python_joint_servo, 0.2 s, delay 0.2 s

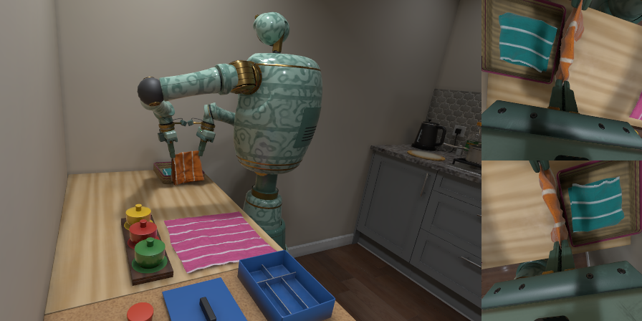R joints 46 -2 -77 96 76 -114 59, 318 117 156, 10 18 -98, 90 -44 1, 3. L joints 71 57 -95 108 104 -78 -43, 376 241 154, -9 -20 -98, -90 44 0, 2. Torso joints 450. Base. Camera -599 1127 537, 53 -80 -28, -81 -58 10
right.servo_j([0.804, -0.032, -1.346, 1.671, 1.321, -1.992, 1.022])
right.gripper.move(0.003)
left.servo_j([1.233, 0.994, -1.654, 1.888, 1.823, -1.366, -0.754])
left.gripper.move(0.002)
torso.move(0.450)
base.move(0.000, 0.000, 0.000)

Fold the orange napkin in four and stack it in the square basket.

right.servo_j([0.815, 0.001, -1.334, 1.619, 1.267, -1.929, 0.922])
right.gripper.move(0.005)
left.servo_j([1.203, 0.918, -1.630, 1.786, 1.783, -1.310, -0.795])
left.gripper.move(0.000)
